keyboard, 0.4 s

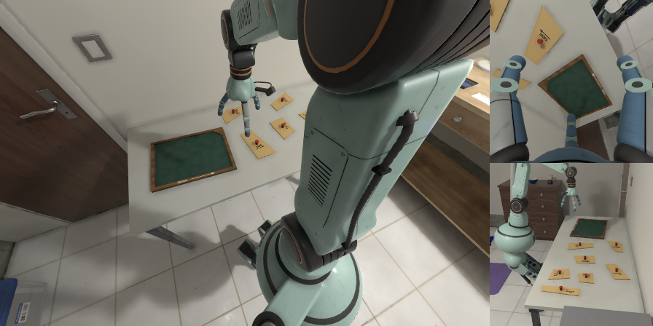R -11 394 458, 0 100 0, -72 0 -69, 142, tips 0 -82 147, 71 41 147, -71 41 147. Base. Camera 680, 0 83 55, 100 0 0

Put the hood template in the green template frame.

B 29 -60 0.0
